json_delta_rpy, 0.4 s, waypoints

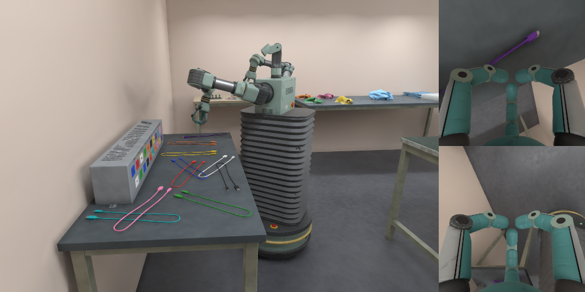R 419 -411 269, 35 -13 -93, -87 32 -37, 13, tips 0 -14 133, 12 7 133, -12 7 133. L 457 249 89, 22 25 -94, 61 72 33, 13, tips 0 15 132, 13 -7 133, -13 -7 133. Base. Camera -593 1687 487, 50 -81 -30, -85 -52 -2

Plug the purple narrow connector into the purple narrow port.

{"right": {"position": {"x": 0.1, "y": 0.2, "z": -0.1}, "thumb": {"thumb_x": 0.0, "thumb_y": -0.1, "thumb_z": 0.1}, "index": {"index_x": -0.3, "index_y": -0.1, "index_z": -0.3}, "middle": {"middle_x": 0.3, "middle_y": -0.2, "middle_z": -0.3}}, "left": {"position": {"x": 38.9, "y": 44.6, "z": -40.4}, "rotation": {"roll": 7.1, "pitch": -6.0, "yaw": -1.6}, "grip": 0.10, "thumb": {"thumb_x": 0.0, "thumb_y": 0.2, "thumb_z": 0.1}, "index": {"index_x": 0.0, "index_y": 0.1, "index_z": -0.4}, "middle": {"middle_x": 0.1, "middle_y": 0.1, "middle_z": -0.3}}, "base": {"forward": 0.0, "left": -0.1, "turn_left": 0.0}}
